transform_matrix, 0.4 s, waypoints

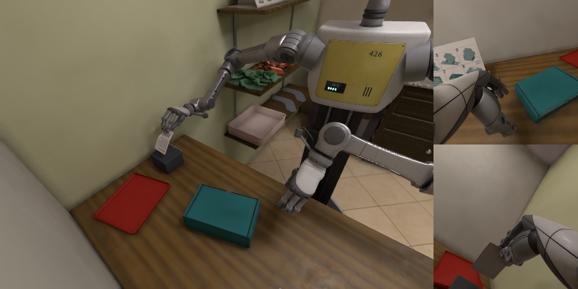R 457 -662 1058, 84 -10 -53, 52 -6 85, 0, tips 17 44 134, 26 53 135, 3 55 135, -11 51 132. L 540 -81 1040, -4 -38 -92, -99 -10 8, 66, tips 12 -9 134, 25 -91 136, 7 -91 136, -11 -92 131. Base. Camera 985 -14 1599, -63 -45 -63, -53 85 -7
right matrix: 0.119 0.523 0.844 0.457 0.993 -0.061 -0.102 -0.662 -0.002 0.850 -0.526 1.058; gripper: 0.000; thumb: 0.017 0.044 0.134; index: 0.026 0.053 0.135; middle: 0.003 0.055 0.135; ring: -0.011 0.051 0.132
left matrix: 0.123 -0.992 -0.035 0.540 -0.918 -0.100 -0.384 -0.081 0.377 0.079 -0.923 1.040; gripper: 0.066; thumb: 0.012 -0.009 0.134; index: 0.025 -0.091 0.136; middle: 0.007 -0.091 0.136; ring: -0.011 -0.092 0.131
base: 0.000 0.000 0.000

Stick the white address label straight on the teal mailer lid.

right matrix: 0.051 0.523 0.851 0.493 0.999 -0.030 -0.041 -0.579 0.005 0.852 -0.524 1.058; thumb: 0.021 0.077 0.117; index: 0.020 0.034 0.125; middle: 0.006 0.043 0.129
left matrix: -0.305 -0.949 -0.081 0.571 -0.913 0.315 -0.257 -0.116 0.270 -0.004 -0.963 1.032; gripper: 0.040; thumb: 0.014 -0.024 0.134; index: 0.025 -0.080 0.136; middle: 0.007 -0.079 0.136; ring: -0.011 -0.081 0.131
